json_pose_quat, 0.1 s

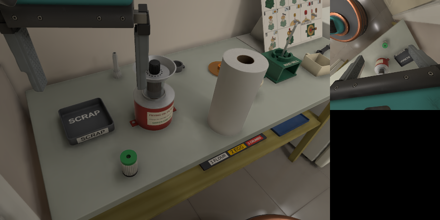R 195 561 372, 0 0 -100, 0 100 0, 110. Camera -35 499 541, 71 -9 -70, -9 -100 5
{"arm": {"position": [0.195, 0.561, 0.372], "rotation": [0.000, 0.000, -1.000, 0.000], "gripper": 0.110}}

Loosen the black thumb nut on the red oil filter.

{"arm": {"position": [0.195, 0.562, 0.372]}}
